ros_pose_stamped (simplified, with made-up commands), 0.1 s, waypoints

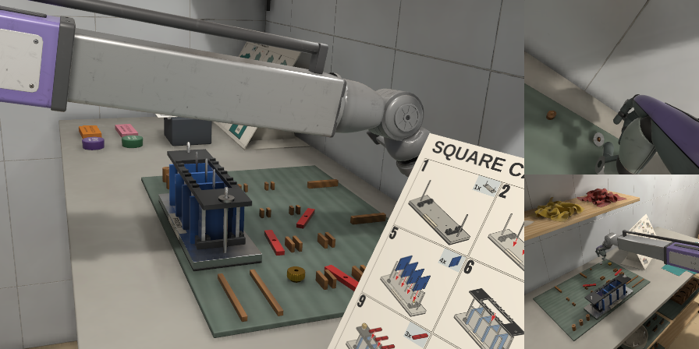R 934 -128 859, 0 0 -100, 97 -26 0, 17, tips 17 23 104, 17 73 105, 6 36 86, -9 32 79, -18 32 70. Base. Camera 300 -744 1229, 43 84 -32, 90 -44 4
pose: {position: {x: 0.9337, y: -0.1282, z: 0.8593}, orientation: {x: 0.793, y: 0.610, z: -0.002, w: 0.000}}
gripper: {position: 0.0167}
thumb: {thumb_x: 0.0165, thumb_y: 0.0227, thumb_z: 0.1041}
index: {index_x: 0.0170, index_y: 0.0729, index_z: 0.1053}
middle: {middle_x: 0.0061, middle_y: 0.0360, middle_z: 0.0864}
ring: {ring_x: -0.0089, ring_y: 0.0316, ring_z: 0.0785}
little: {little_x: -0.0184, little_y: 0.0324, little_z: 0.0701}
base: {forward: 0.0000, left: 0.0000, turn_left: 0.000}

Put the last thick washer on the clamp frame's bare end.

pose: {position: {x: 0.9346, y: -0.1286, z: 0.8410}, orientation: {x: 0.793, y: 0.609, z: -0.001, w: 0.001}}
gripper: {position: 0.0170}
thumb: {thumb_x: 0.0165, thumb_y: 0.0223, thumb_z: 0.1048}
index: {index_x: 0.0169, index_y: 0.0728, index_z: 0.1050}
middle: {middle_x: 0.0060, middle_y: 0.0363, middle_z: 0.0867}
ring: {ring_x: -0.0089, ring_y: 0.0315, ring_z: 0.0781}
little: {little_x: -0.0178, little_y: 0.0328, little_z: 0.0700}
base: {forward: 0.0000, left: -0.0001, turn_left: 0.000}
